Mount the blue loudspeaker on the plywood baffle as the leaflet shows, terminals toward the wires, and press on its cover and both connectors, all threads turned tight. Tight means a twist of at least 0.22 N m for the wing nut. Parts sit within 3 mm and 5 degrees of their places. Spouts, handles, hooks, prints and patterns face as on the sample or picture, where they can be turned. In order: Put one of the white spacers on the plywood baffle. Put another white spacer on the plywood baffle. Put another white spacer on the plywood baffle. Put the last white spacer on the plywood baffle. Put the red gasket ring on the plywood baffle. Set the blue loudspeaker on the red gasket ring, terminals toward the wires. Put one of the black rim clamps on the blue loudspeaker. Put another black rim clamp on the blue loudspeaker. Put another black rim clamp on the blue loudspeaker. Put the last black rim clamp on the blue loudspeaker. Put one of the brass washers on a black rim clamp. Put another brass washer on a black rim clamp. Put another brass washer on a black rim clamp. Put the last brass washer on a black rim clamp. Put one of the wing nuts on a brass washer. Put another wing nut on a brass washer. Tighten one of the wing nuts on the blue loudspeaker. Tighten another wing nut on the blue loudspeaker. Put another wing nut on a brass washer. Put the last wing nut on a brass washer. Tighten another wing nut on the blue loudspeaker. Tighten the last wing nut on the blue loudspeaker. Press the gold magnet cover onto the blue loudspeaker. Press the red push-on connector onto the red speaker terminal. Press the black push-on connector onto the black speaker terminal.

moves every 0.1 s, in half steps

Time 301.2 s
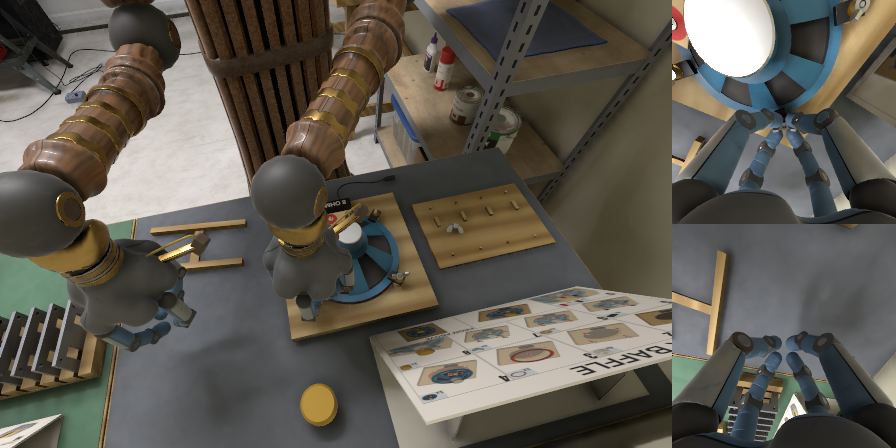C556 R427629291500600499471499404017t500482679i518500679m500518679r482500679e413569396 L486639306501600500600499494016t500518679i517500678m499483679r482501678e519551403

Li503500500r499500500
R501498502500498500500 L501496504t500501500m501499500r499500500
R507498504500490500500 L501480504m501499500
R515496507500478500500 L501460502t500501500
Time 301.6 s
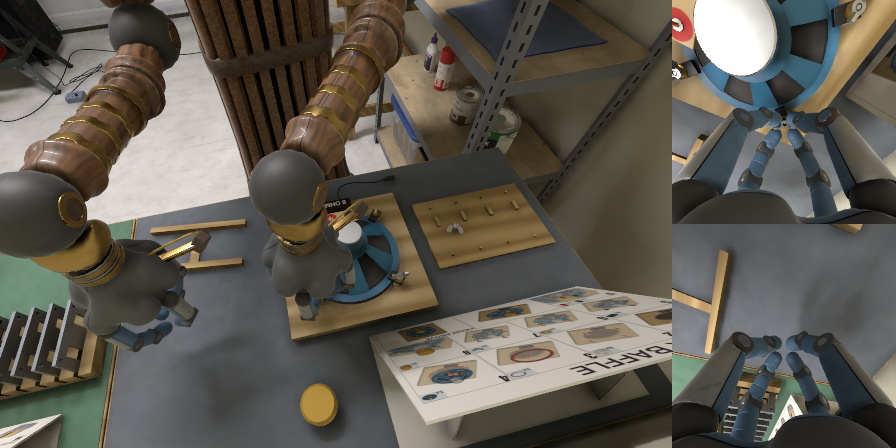C556 R428629291500600499477499403017t500482679i518500679m500518679r482500679e413569396 L486636306501600500600499494019t500519679i519500678m500481679r481501678e519551404

R524496509500462500500 L501434502
R533496510500448500500 L508418509502504501500t500503500i503500500m500497500r497499500
R536496511499440502500 L533426529503510503500t500508500i509500500m500491500r492499500
R538496512499436502500 L563442548506516508500t500512500i512500500m500488500r488500500
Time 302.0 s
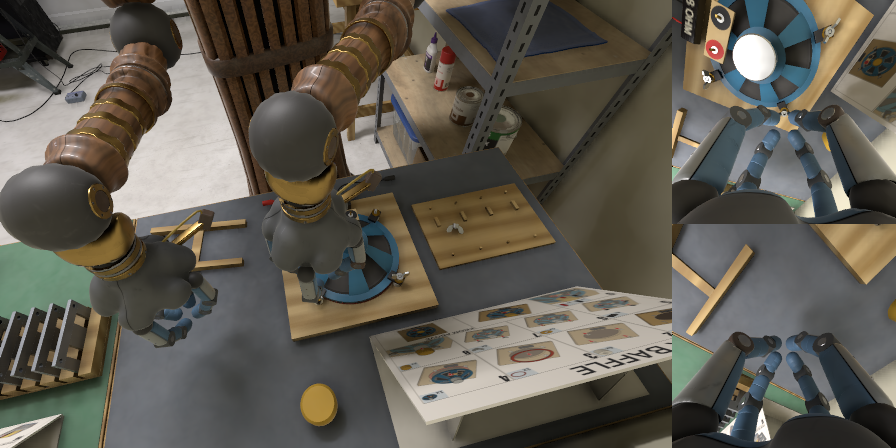C556 R435629293500600499518499402017t500482679i518500679m500518679r482500679e414569396 L490620310499600500599501489029t500525679i523500678m500476678r476500678e523553407

R542496513500434500500 L585460563509520511500t500509500i510500501r490500501
R540496512500434500500 L595474573509524511500
R540498512500434500500 L596484575509526511500
R538498512500434500500 L596488575509526511500
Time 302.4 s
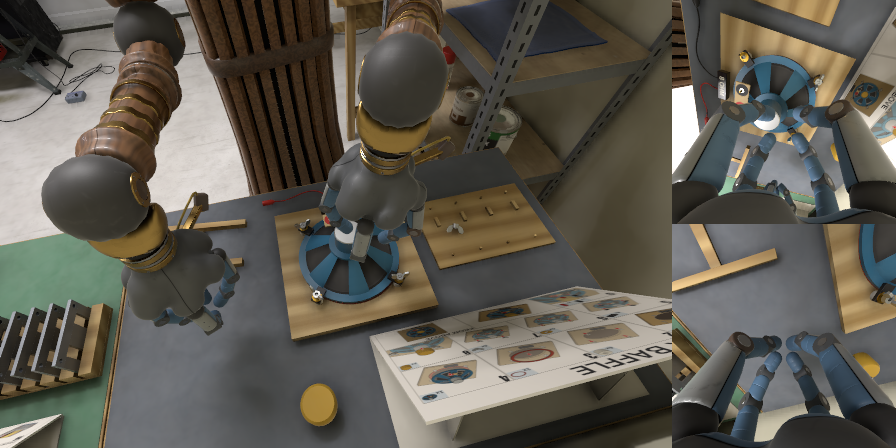C556 R444628295500600499564499424017t500482679i518500679m500518679r482500679e414569396 L510614325491599506595511471043t500531679i531500679m500469679r468500679e532560421

R538498512500434500500 L596494575507526512500
R539498510500436500500 L596500575502524513500
R541498510500436500500 L598506576495524511500
R540498512500434500500 L598512578491524510500
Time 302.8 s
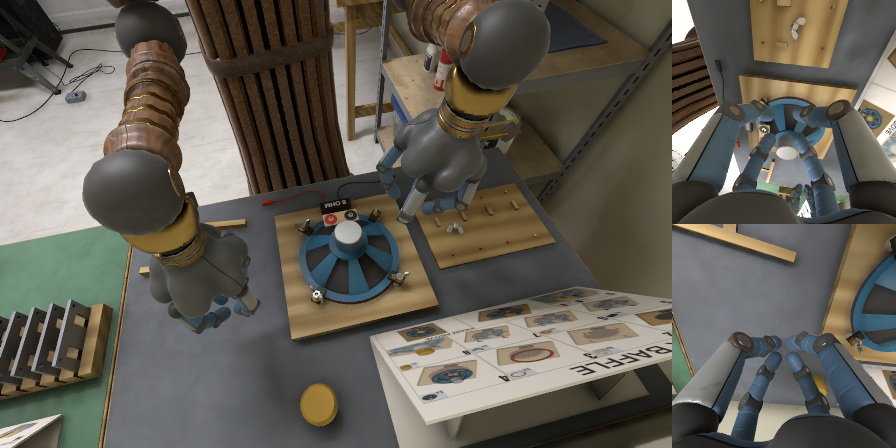C556 R453628297501600499594499465017t500482679i518500679m500518679r482500679e416569396 L532615341482598507587519454044t500531679i531500679m500468679r468500679e535566436

R538498512500434500500 L595518579491524510500
R538500512500434500500 L592524574491524508500
R538502512500434500500 L583542565500522506500
R538502512500434500500 L568560552511520505500
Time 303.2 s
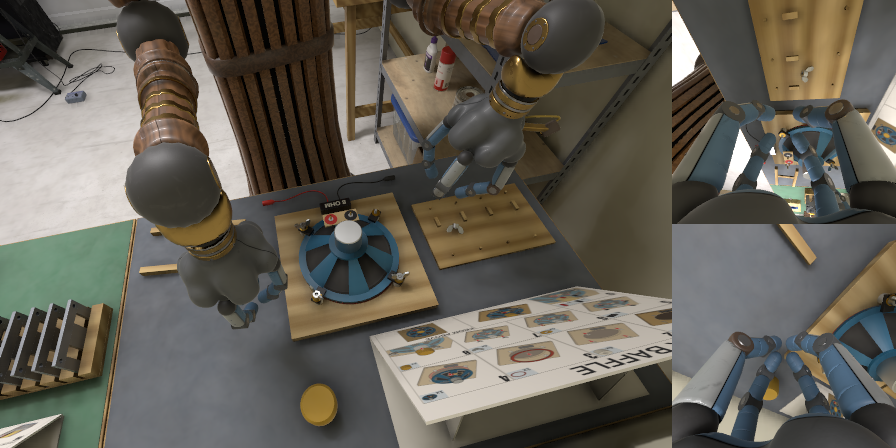C556 R461629300501600499599500516017t500482679i518500679m500518679r482500679e417568395 L551622356477597507576523439044t500531679i531500679m500468679r468500679e533569449

R539502510500434500500 L543574530521514506500
R539502510500434500500 L519578512525508506500
R539504510500434500500 L505558504516504503500
R536504511500436500500 L499534502504500499500
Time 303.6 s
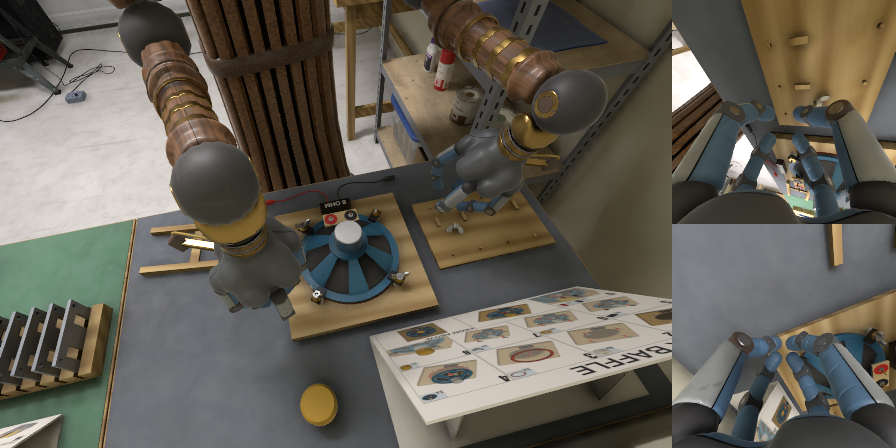C556 R471630301500600500578500563017t500482679i518500679m500518679r482500679e418568393 L555637359473594522571535439044t500531679i531500679m500468679r468500679e539567443

R536502513500436500500 L496516505
R538502514500434500500 L496510505
R536504511501434498500 L499504502
R537506509501436498500
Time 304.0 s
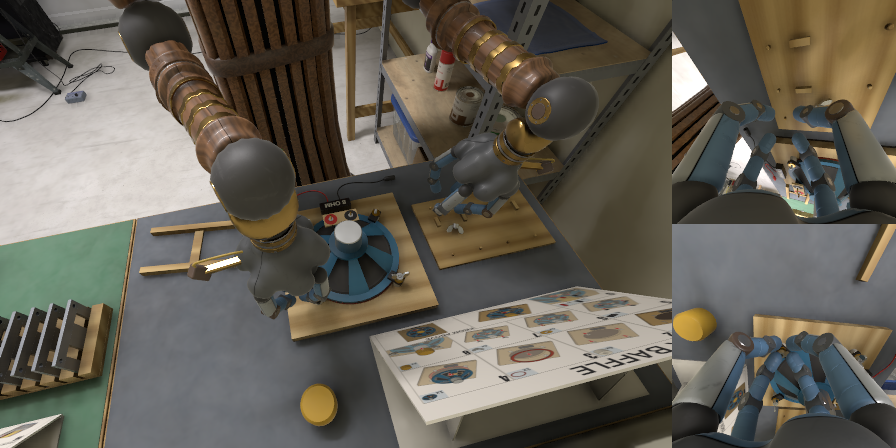C556 R479631304500600501537499593017t500482679i518500679m500518679r482500679e420567390 L555639359474594521572534439044t500531679i531500679m500468679r468500679e539567443

R535504509500440500500
R531502509500446500500
R522502509500460500500
R513500506501476498500
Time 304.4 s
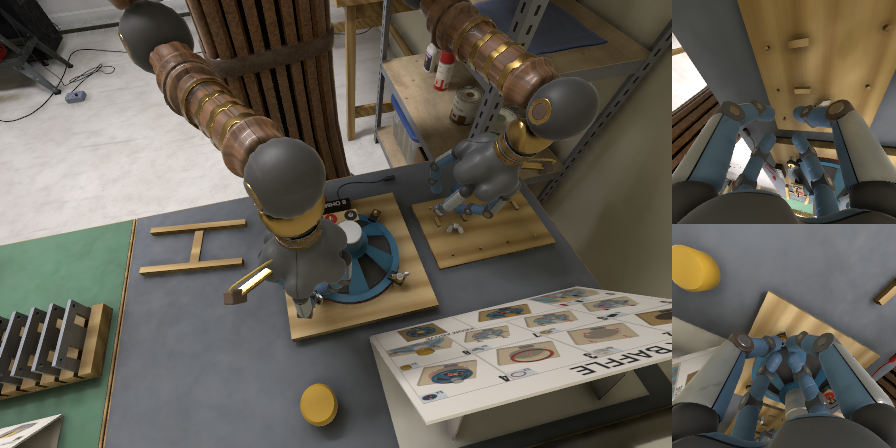C556 R485632305499600501501499600017t500482679i518500679m500518679r482500679e422566388 L555639359474594521572534439044t500531679i531500679m500468679r468500679e539567443

R505498504501488498500
hold
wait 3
R498500501
hold
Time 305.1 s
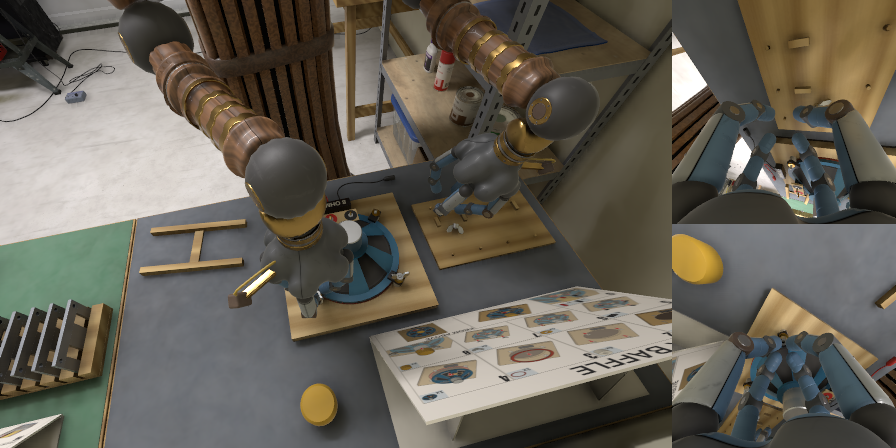C556 R486632305500600501498499600017t500482679i518500679m500518679r482500679e422566388 L555639359474594521572534439044t500531679i531500679m500468679r468500679e539567443

R498498501
hold
hold
L498512499
L497524497500498500500
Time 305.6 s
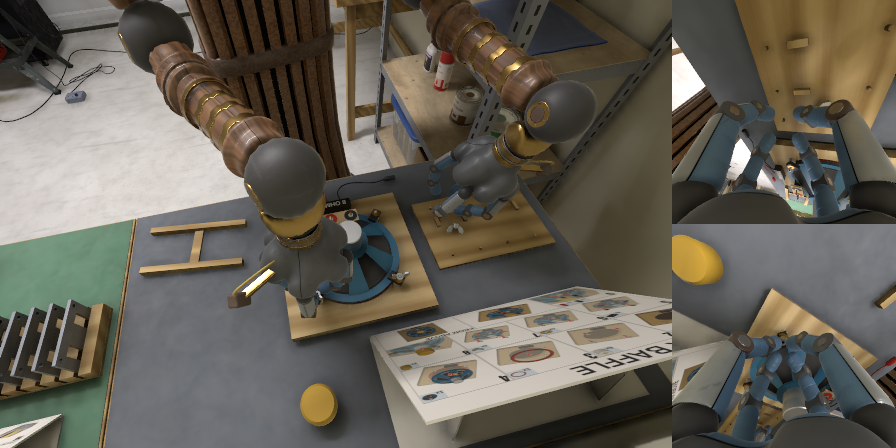C556 R486632305500600501498499600017t500482679i518500679m500518679r482500679e422566388 L555641359474594522572534439044t500531679i531500679m500468679r468500679e539567442

L497526495
L497522495500498500500
L496514499
L499502502499498498500
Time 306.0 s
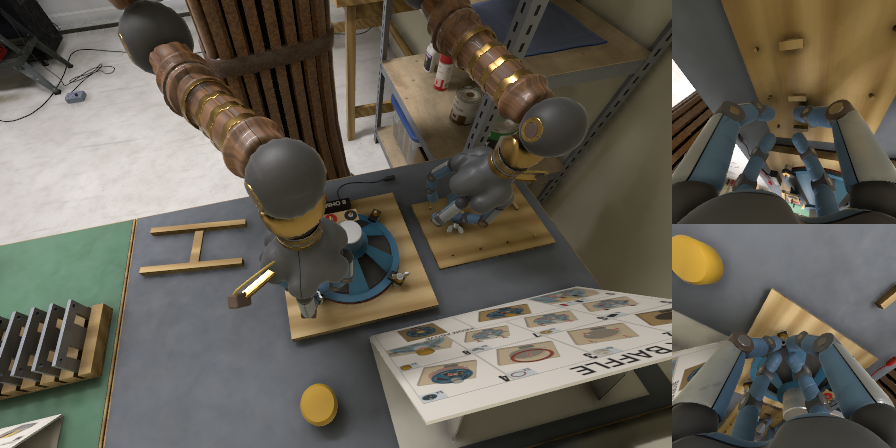C556 R486632305500600501498499600017t500482679i518500679m500518679r482500679e422566388 L554646358473594522573534440044t500531679i531500679m500468679r468500679e540566441

L499498502
hold
L497498495
L497498489
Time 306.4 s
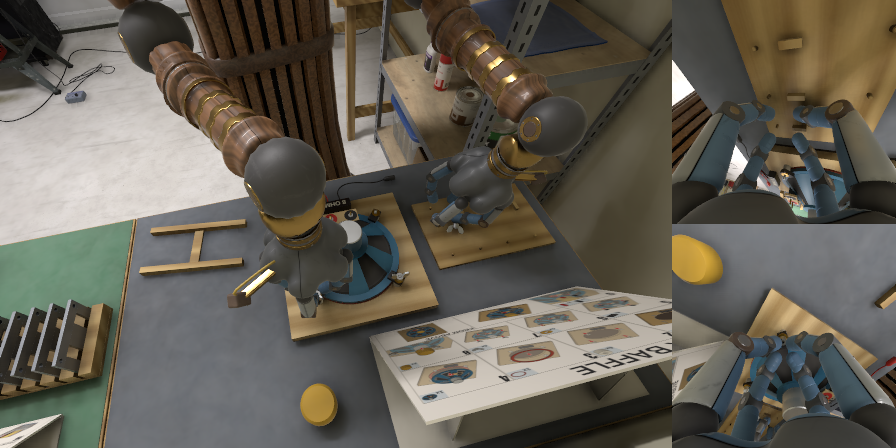C556 R486632305500600501498499600017t500482679i518500679m500518679r482500679e422566388 L554645357474594521573533441044t500531679i531500679m500468679r468500679e539566441

L498498487
L498498487
L496498486
L496498486
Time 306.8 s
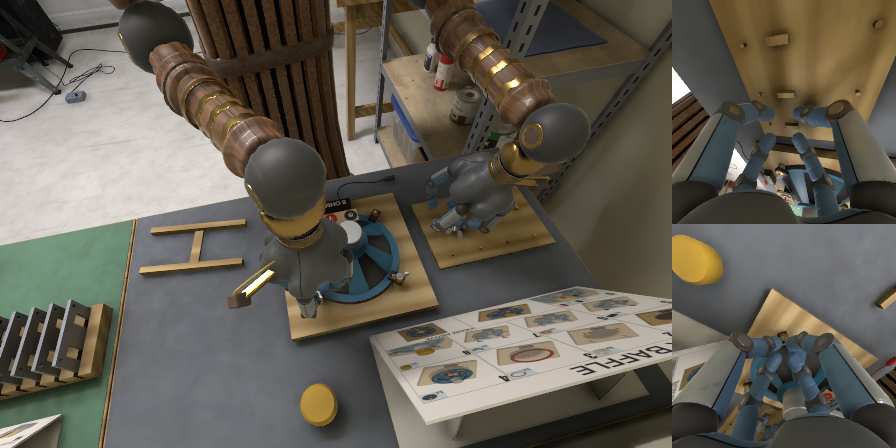C556 R486632305500600501498499600017t500482679i518500679m500518679r482500679e422566388 L554645353474594521573534441043t500531679i531500679m500468679r468500679e541565438

L496498486
L497496489
L498484493
L497468495498500499500
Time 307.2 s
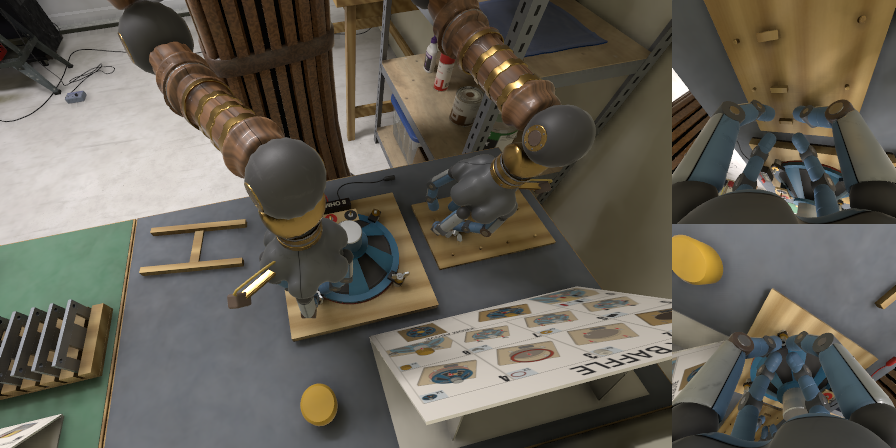C556 R486632305500600501498499600017t500482679i518500679m500518679r482500679e422566388 L553643351474594521573533441043t500531679i531500679m500468679r468500679e542564436

L500460492495500494500
L505458491491500489500
L507460490484500483500
L510462488482500478500
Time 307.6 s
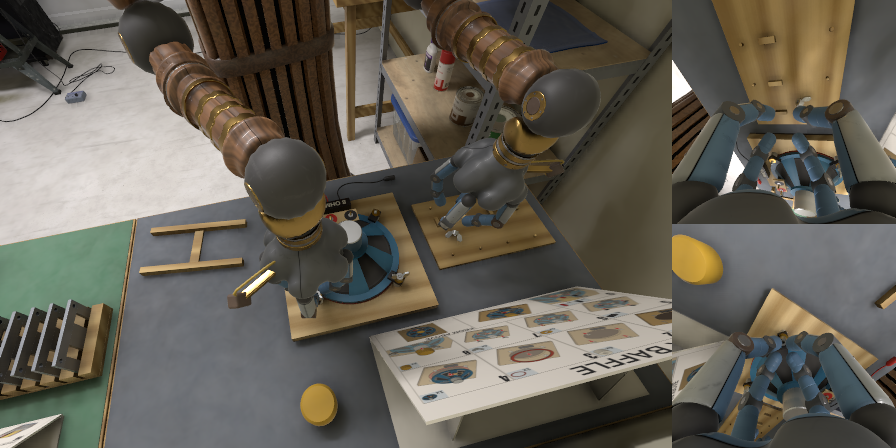C556 R486632305500600501498499600017t500482679i518500679m500518679r482500679e422566388 L555634348484598512576520438044t500531679i531500679m500468679r468500679e539566440

L510464488482500476500
L510466488484500478500
L507476492488500484500
L505486497493500489500
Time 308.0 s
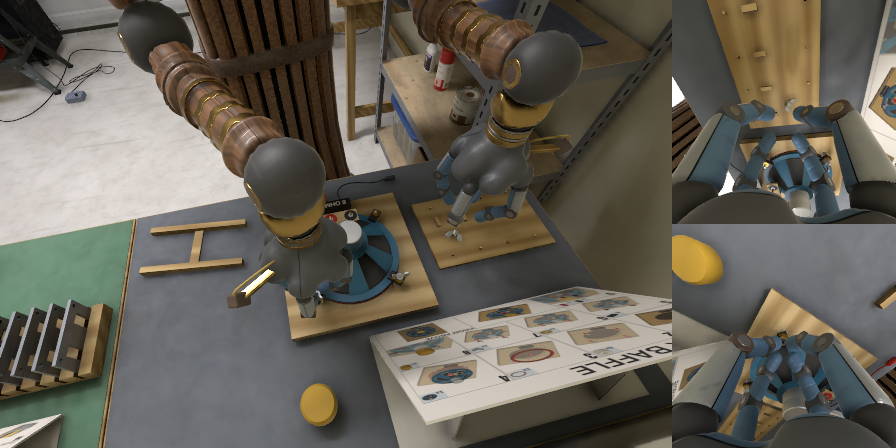C556 R486632305500600501498499600017t500482679i518500679m500518679r482500679e422566388 L558628345498600501578502437044t500531679i531500679m500468679r468500679e534568445

L502492499495500494500
L500494500
L500496500
hold
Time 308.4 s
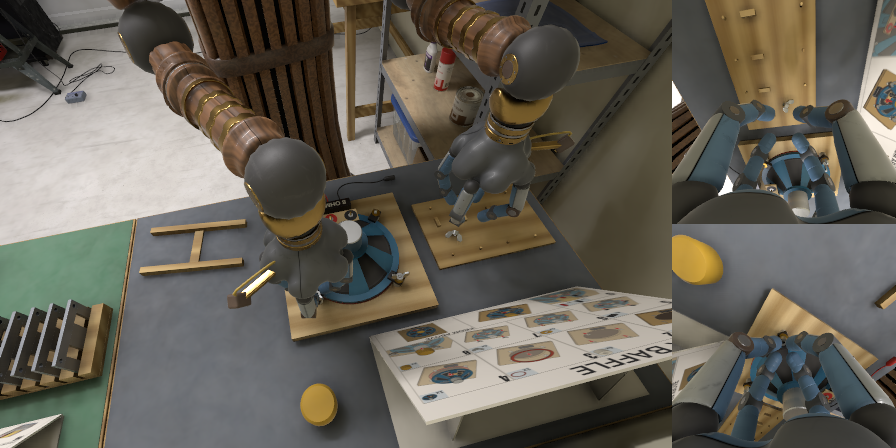C556 R486632305500600501498499600017t500482679i518500679m500518679r482500679e422566388 L558627345500600500578500437044t500531679i531500679m500468679r468500679e534568446

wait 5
Lt500504502i507500502m500496502r494500502
Lt500523506i534500507m500477506r466500507
Lt500549507i567500504m500450507r436500504
Lt500563500i587500489m500434500r413500489
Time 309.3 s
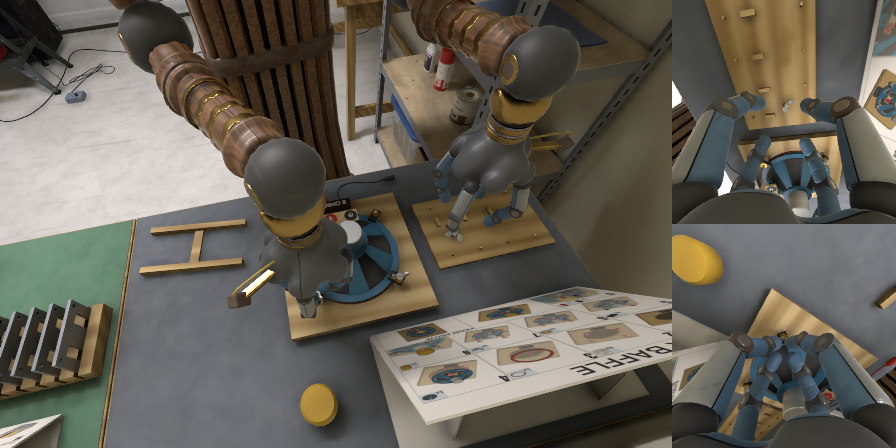C556 R486632305500600501498499600017t500482679i518500679m500518679r482500679e422566388 L558627345500600500578500437090t500556685i563500686m500446685r437500686e534568446

Lt500553494i572500479m500444494r427500480
Lt500532492i544500480r455500480
Lr479500487
Lt500504499i515500489r488500491
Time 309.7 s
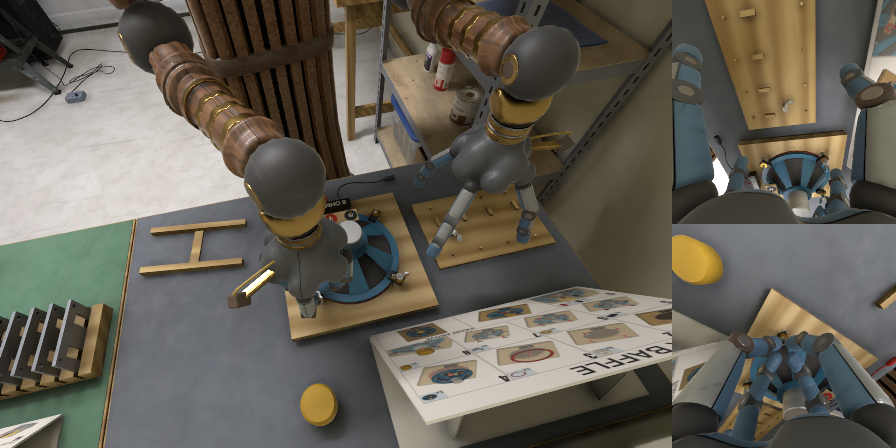C556 R486632305500600501498499600017t500482679i518500679m500518679r482500679e422566388 L558627345500600500578500437196t500609679i635500666m500392680r365500666e534568446

Li511500491r490500491
Lt500495500m500501499r493500494
L499498502498492499500t500487500i503500497m500507500
L499498502498480499500t500488500m500511500
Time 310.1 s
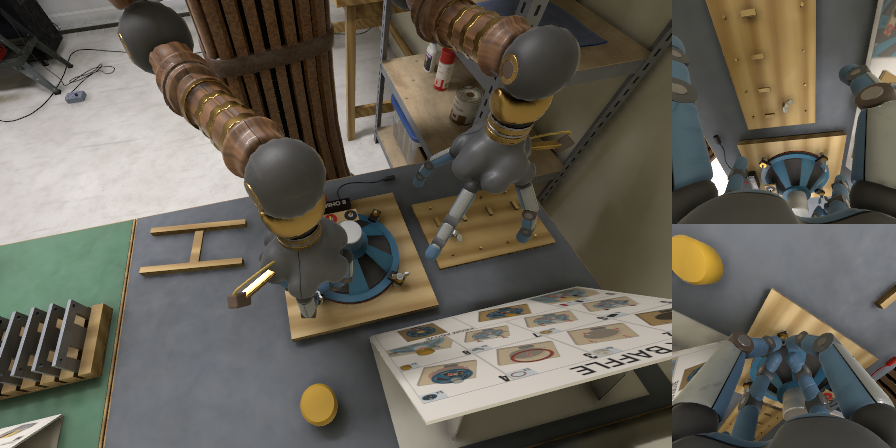C556 R486632305500600501498499600017t500482679i518500679m500518679r482500679e422566388 L558627345500600499579500439191t500604679i646500658m500394679r356500660e534568446

L498500501500466500500t500490500m500512500
L498500501500452500500t500494500m500511500
L498500501501442498500t500495500m500511500
L498498499500438500500t500496500m500511500
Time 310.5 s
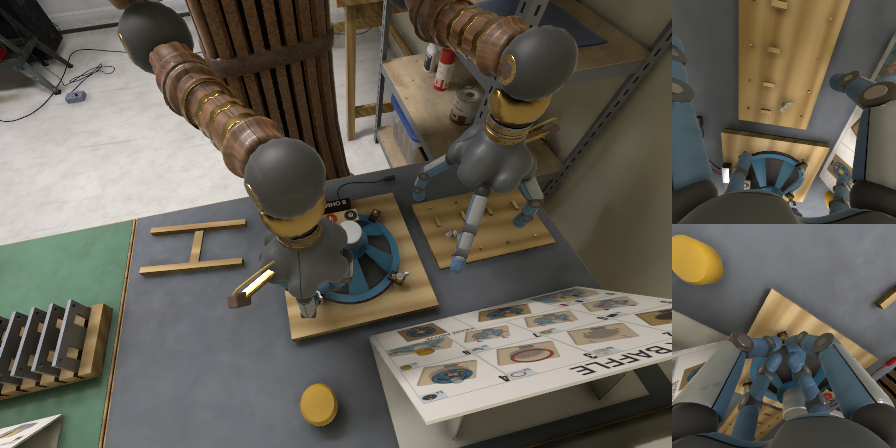C556 R486632305500600501498499600017t500482679i518500679m500518679r482500679e422566388 L558628344501600500596499471165t500593679i646500658m500409679r354500658e533568446

L498498499500436500500t500494500m500511500
L498500499500434500500t500493500m500511500
L498500499500434500500t500492500m500511500
L498500499500436500500t500492500m500511500
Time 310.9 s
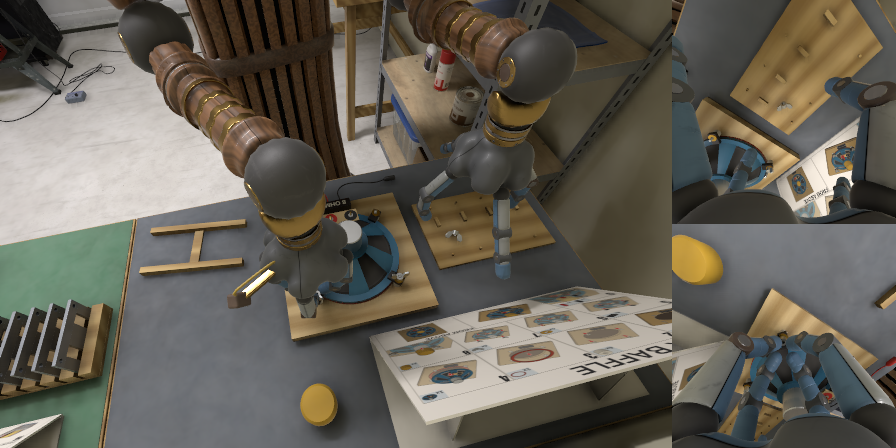C556 R486632305500600501498499600017t500482679i518500679m500518679r482500679e422566388 L558628344501600500598499521143t500585679i646500658m500422679r354500658e532568445

L498500501500436500500t500492500m500511500
L498498501500434500500t500492500m500512500
L498498499500434500500t500492500m500512500
L498500499500436500500t500492500m500512500
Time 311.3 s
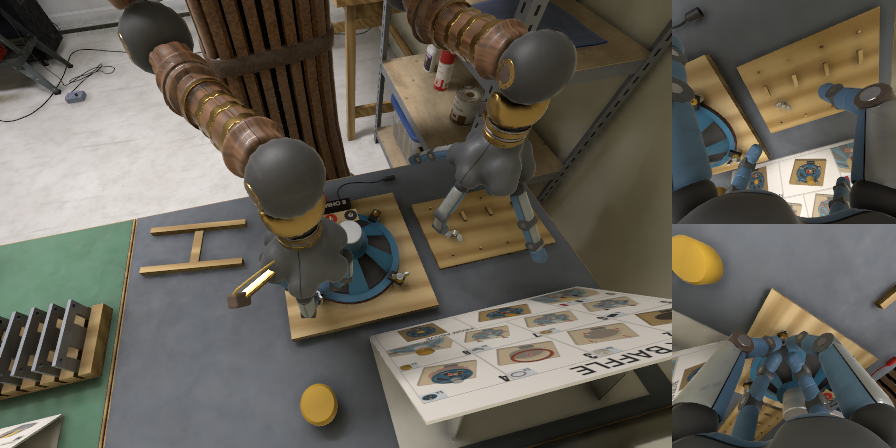C556 R486632305500600501498499600017t500482679i518500679m500518679r482500679e422566388 L558628344501600500574499567119t500575679i646500658m500436679r354500658e532568444

L498500499500436500500t500491500m500513500
L500500500500434500500t500489500m500513500
L500498500500434500500t500488500m500513500
L498498499498436499500t500488500m500513500
